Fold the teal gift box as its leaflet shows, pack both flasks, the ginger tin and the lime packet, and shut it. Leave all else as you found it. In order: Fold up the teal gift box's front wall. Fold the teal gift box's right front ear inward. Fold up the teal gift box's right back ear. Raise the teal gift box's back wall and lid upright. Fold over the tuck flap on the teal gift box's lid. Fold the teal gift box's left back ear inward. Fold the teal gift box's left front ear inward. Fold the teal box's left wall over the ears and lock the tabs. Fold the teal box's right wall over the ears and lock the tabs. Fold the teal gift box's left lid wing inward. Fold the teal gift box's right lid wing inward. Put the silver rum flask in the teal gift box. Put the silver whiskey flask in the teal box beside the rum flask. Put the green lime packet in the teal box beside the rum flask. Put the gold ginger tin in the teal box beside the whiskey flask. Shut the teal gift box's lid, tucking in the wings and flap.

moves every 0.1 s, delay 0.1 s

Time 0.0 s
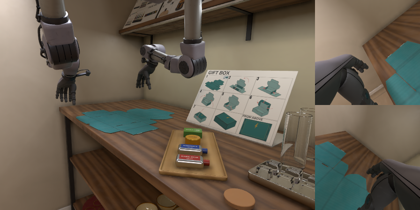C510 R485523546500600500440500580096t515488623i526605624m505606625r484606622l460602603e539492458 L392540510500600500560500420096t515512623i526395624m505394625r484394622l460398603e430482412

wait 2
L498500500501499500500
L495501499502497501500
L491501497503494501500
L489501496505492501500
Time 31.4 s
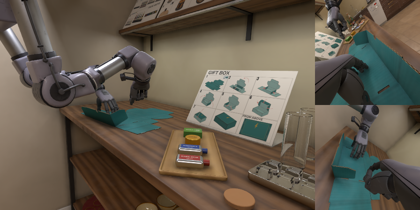C510 R483539470500599510478490597000t533578594i526610621m505540564r489537559l473536555e430513395 L433559521504600502427502568096t515512623i526394624m505394625r484394622l460398603e366508476

R523514495498528497500
R518523501499528497500
R513532505499528497500
R510537507498527497500 Lm500523503
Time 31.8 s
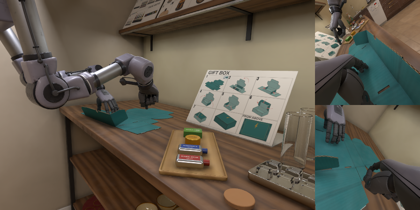C510 R494545470507599507519492598000t533578594i526610621m505540564r489537559l473536555e425514394 L433559521504600502427501568096t515512623i526394624m505394625r484394622l460398603e366508476

R510539510498523497500 Lm500523504
R510537510499518497500
R504529504499509498500
R499520499
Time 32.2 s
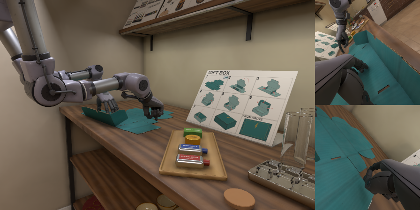C510 R500559474511599502547493588000t533578594i526610621m505540564r489537559l473536555e420513402 L433559521503600502427501568096t515512623i526394624m505393625r484394622l460398603e366508476

R497511497
hold
hold
hold
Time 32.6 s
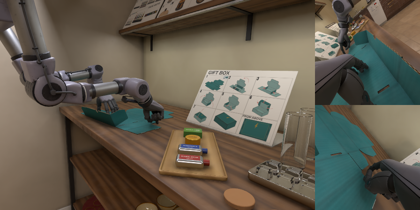C510 R500562475513599502548492587000t533578594i527611621m505540564r489537559l473536555e420513402 L433559521503600502427501568096t515512623i526394624m505393625r484394622l460398603e366508476

Ri500499500
hold
hold
R496503497
hold
Ri500498501
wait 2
R491503503500500501500 Lm500524503
R486504509502499503500i500498501
R489506506509500510500
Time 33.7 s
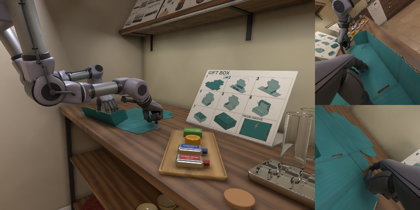C510 R499563476512599503548491587000t533578594i526610621m505540564r489537559l473536555e419513403 L433560521504600502427501568096t515512623i526394624m505394625r484394622l460398603e366508476

R494509500517501518500
R495511497521500523500 Lm500521504
R494511498522499524500i500501499 Lm500519504
R493506500520499521500 Lm500518505
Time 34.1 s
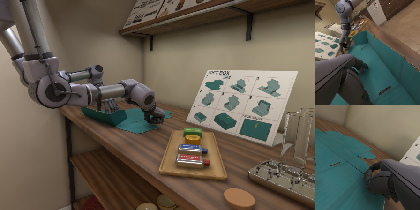C510 R497565478488595528552482584000t533578594i526609622m505540564r489537559l473536555e426513396 L433560521503600502427501569096t515512623i526394624m505397624r484394622l460398603e366508476

R491500502517499518500 Lm500517505
R489496505516499517500 Lm500516505
R487494506515499516500 Lm500515505
R485490509511499511500 Lm500514505
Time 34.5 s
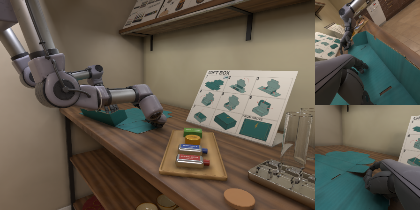C510 R495563480465579551558475578000t533578594i527611620m505540564r489537559l473536555e436512387 L432559521503600502428501569096t515512623i526394624m505398625r484394622l460398603e366508476

R482487512 Lm500513505
R478486516498498500500 Lm500511505
R476488519494496496500 Lm500510505
R478493520491490491500i500497502 Lm500509505
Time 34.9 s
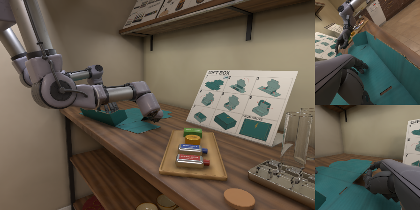C510 R490555485463574556560473576000t533578594i527615619m505540564r489537559l473536555e434513387 L432559521503600502428501569096t515512623i526394624m505398625r484394622l460398603e366508476

R481499518490485488500i499494503 Lm500509505
R485504517489482487500i499490505 Lm500509505
R489502516490482486500i499492503 Lm500510504
R491507514491483486500 Lm500510504
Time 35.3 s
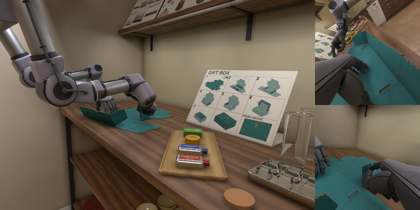C510 R484555493468586539537473589000t533578594i527611621m505540564r489537559l473536555e430513398 L432559522503600502428501569096t515512623i526394624m505395626r484394622l460398603e366508476

R491513513491483486500
R494516511491483486500
R497515508492484487500 Lm500510504
R502500499495490492500i500501500 Lm500509504
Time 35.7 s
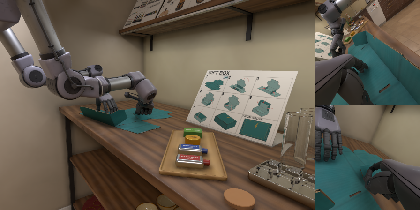C510 R482560499479596521509480598000t533578594i526606623m505540564r489537559l473536555e432509411 L432559522503600502428501569096t515512623i526394624m505394626r484394622l460398603e366508477

R507482491498496498500
R513476486501494506500
R517479488504489512500i500501500
R521480492505485515500i500503499 Lm500509503
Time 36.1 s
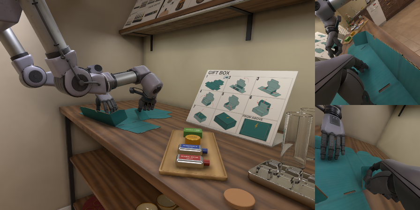C510 R486553497476595518497481598000t533578594i526607623m505540564r489537559l473536555e437507413 L431559522503600502428501569096t515512623i526394624m505394626r484394622l460398603e366508477

R519481498505484516500
R516482502505487515500i500502499
R512486504504489513500
R510489504503490511500
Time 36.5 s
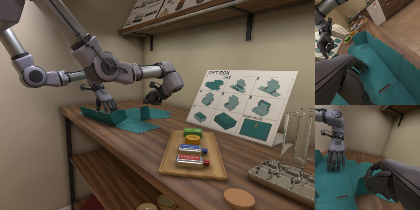C510 R493545498453587518482471594000t533578594i526610622m505540564r489537559l473536555e459497417 L431560522503600502428501569096t515512623i526394624m505394625r484394622l460398603e366508476

R505492502502494507500
hold
Lm500508505
hold
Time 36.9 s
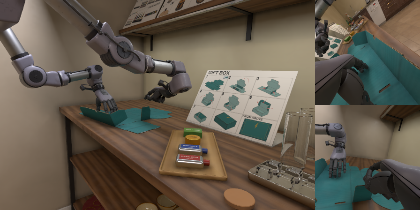C510 R495541499445582516477467592000t533578594i526610622m505540564r489537559l473536555e469483425 L431560522503600502428501569096t515512623i526394624m505394624r484394622l460398603e366508476

hold
hold
R500502497
hold
hold
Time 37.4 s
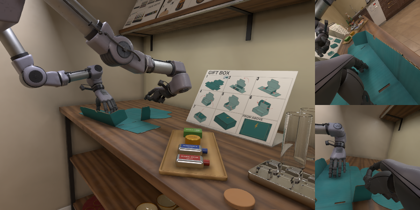C510 R496541499445582516477467592000t533578594i526610622m505540564r489537559l473536555e470483425 L431559522503600502428501569096t515512623i526394624m505393625r484394622l460398603e366508477

R499502496
hold
hold
hold
hold
hold
Lm500508505
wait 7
Lm500509505
hold
hold
hold
hold
Rt501501500i500502499m500500501
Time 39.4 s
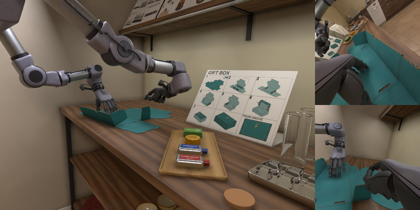C510 R496541499445582516477467592000t533578594i526610622m505540564r489537559l473536555e470483425 L431559522503600502428501569096t515512623i526394624m505394626r484394622l460398603e366508477

Rt509504499i501510495m500496512r500499505
Rt517512495i502517490m500516548r501502532l501497512 Lm500508504
Rt519518488i503526481m500570559r498540560l498516542
Rt514520482m500608526r492597539l488561545
Rt504515485m500593487r491602502l482586513
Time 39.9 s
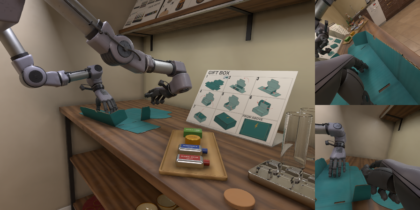C510 R496541499445582516477467592000t551589589i529629610m505559617r489542597l474534574e470483425 L431559522503600502428501569096t515512623i526394624m505393625r484394622l460398603e366508477

Rt499507493i501506493m500546475r494562478
Rt497503498
Rt498502499m500504496r499505494l498507493
Ri500501499
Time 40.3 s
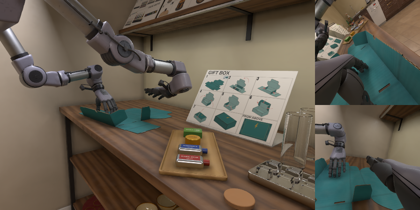C510 R496541499445582516477467592029t556603575i530642598m505652604r480642600l456619588e470483425 L431559522503600502428501569096t515512623i526394624m505393625r484394622l460398603e366508477

Rt500501499 Lm500508503
Rm500501498
R496505497500500501500m500502498
R486517497502502504500t501499500m500500499
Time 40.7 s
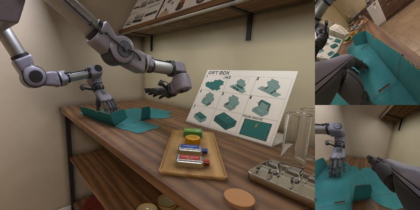C510 R496541499445582516477467592029t556604574i530643597m505654602r480644597l456621585e470483425 L431560522503600502428501569096t515512623i526394624m505393625r484394622l460398603e366508477

R475529497503504506500m500499501
R470535497502506507500t500500501 Lm500508505
R472533497502506506500
R479528494501504503500
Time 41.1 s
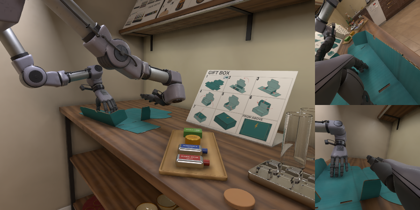C510 R488551500440577522485463591030t556603574i530643597m505654602r480644597l456621585e466487424 L431560522503600502428501569096t515512623i526394624m505393624r484394622l460398603e366508477

R485520488500501501500
R489507483502495501500
R487500477504490503500r500501500
R484497476505490503500r500498504
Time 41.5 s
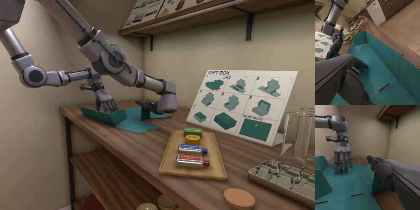C510 R481558497438575524487459590029t556604575i530643597m505653602r480647594l456621585e464490422 L431560522503600502428501569096t515512623i526394624m505393625r484394622l460398603e366508477

R481498477504491501500 Lm500508505
R478500476502493499500r501496506
R476502476501495498500r501495507
R476505476501496498500l500501500
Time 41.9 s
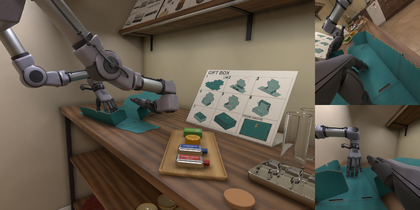C510 R476554491435573522476452584029t556604575i530643597m505653602r479649593l456622585e459497414 L431559522503600501428501570096t515512623i526394624m505394625r484394622l460398603e366508477

R476508476501496499500r501496505l500499502
R477511477500497499500r501495505l501496505
R479514479499497499500r500499501
R483516482r500501498l501495506
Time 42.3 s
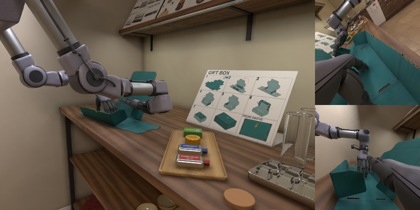C510 R468554484438575523469450581029t556604575i530643597m505653602r480643600l455627579e450505404 L431559522503600501428501569096t515512623i526394624m505393625r484394622l460398603e366508477

R487517484496498503500l501495507
R489518485495499505500r500501498
R491519486494500505500r500501499l502493510
R493516489
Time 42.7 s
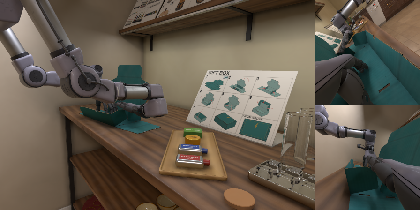C510 R463558479438575523467448579029t556604575i530643597m505653602r480644598l454628576e446508401 L431559522503600502428501569096t515512623i526394624m505393625r484394622l460398603e366508477

Rl502490514
R497512492491500505500l503489515
Rl503488516
Rl503488516
